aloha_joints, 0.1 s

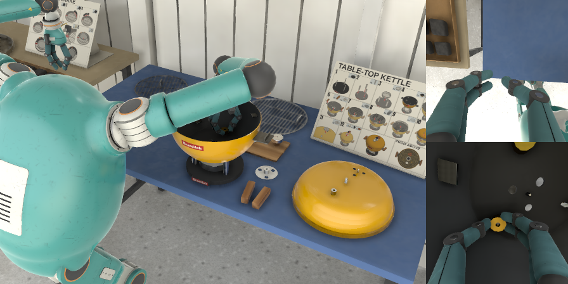R joints 125 81 -106 112 -79 70 93, 478 -269 120, 2 -1 -100, -76 65 -2, 18, tips 0 -18 145, 12 14 145, -12 20 146. L joints 96 111 -54 123 -66 95 -48, 370 368 252, 1 0 -100, 3 -100 1, 14, tips 0 16 145, 12 -15 146, -12 -15 146. Torso joints 405. Base. Camera -687 -913 987, 71 42 -57, 51 -86 -1
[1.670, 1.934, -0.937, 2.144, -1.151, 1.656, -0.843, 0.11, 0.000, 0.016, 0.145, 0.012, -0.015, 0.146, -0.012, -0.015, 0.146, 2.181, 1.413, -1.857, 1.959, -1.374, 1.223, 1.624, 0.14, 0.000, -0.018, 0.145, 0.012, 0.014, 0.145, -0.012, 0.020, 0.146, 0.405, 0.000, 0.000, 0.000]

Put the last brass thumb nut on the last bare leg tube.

[1.672, 1.936, -0.935, 2.141, -1.149, 1.659, -0.847, 0.12, 0.000, 0.017, 0.145, 0.012, -0.015, 0.146, -0.012, -0.016, 0.146, 2.210, 1.406, -1.883, 1.961, -1.359, 1.206, 2.090, 0.02, 0.000, -0.003, 0.140, 0.012, 0.007, 0.143, -0.012, 0.010, 0.143, 0.403, 0.000, 0.000, 0.001]
